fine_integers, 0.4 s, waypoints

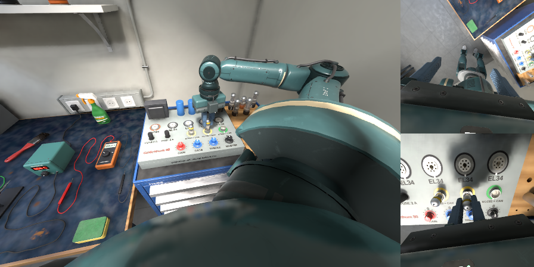R 333 -401 108, 0 0 -100, -48 -88 0, 19. L 360 142 490, 0 0 -100, 0 -100 0, 110. Base. Head -49 44. Camera 82 -62 457, 46 -54 -70, -76 -65 0
33278,-40150,10804,30396,-7798,22,1863,35970,14228,49029,31409,33,13,11000,0,0,0,-8629,7753

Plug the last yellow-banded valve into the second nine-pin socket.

33211,-40231,9054,30397,-7800,29,0,35968,14234,49029,31409,33,13,11000,-22,0,-2,-8604,7744
